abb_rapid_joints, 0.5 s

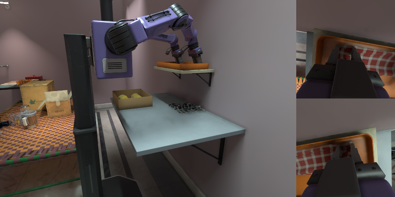R joints 115 -5 55 53 -44 -76 75, 662 25 1125, 38 -1 -92, -3 -100 0, 32. L joints 121 38 51 76 -53 -70 48, 672 274 1123, 38 -2 -92, -4 -100 0, 40. Torso joints 841. Base. Camera -87 -902 1191, 36 90 -26, 93 -37 -1
T_ROB_R: MoveAbsJ [115.0,-5.2,54.6,53.2,-43.8,-75.9,75.0], vmax, fine, tool0;
T_ROB_R: g_MoveTo 31.7;
T_ROB_L: MoveAbsJ [120.8,38.0,51.2,76.2,-53.4,-69.5,48.2], vmax, fine, tool0;
T_ROB_L: g_MoveTo 40.5;
Set_torso [841.0];
Set_base [0.0,0.0,0.0];

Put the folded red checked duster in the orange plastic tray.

T_ROB_R: MoveAbsJ [115.7,-3.7,54.2,55.0,-43.9,-75.5,74.8], vmax, fine, tool0;
T_ROB_R: g_MoveTo 18.0;
T_ROB_L: MoveAbsJ [120.6,37.8,51.2,75.9,-53.4,-69.4,48.0], vmax, fine, tool0;
Set_base [-0.1,0.0,0.0];
